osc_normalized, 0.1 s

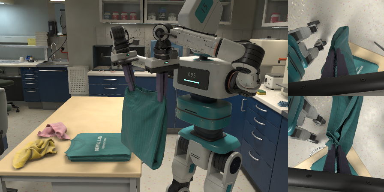R 431 -106 1187, -13 27 -95, 97 21 -8, 6. L 433 100 1186, -10 -9 -99, 99 -11 -9, 5. Base. Camera 1044 784 1442, -59 -77 -26, -80 60 2

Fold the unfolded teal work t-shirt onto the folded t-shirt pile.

[0.000, 0.000, 0.000, 0.000, 0.000, 0.000, 1.00, 0.000, 0.000, 0.000, 0.000, 0.000, 0.000, 1.00, 0.000, 0.000, -0.099]
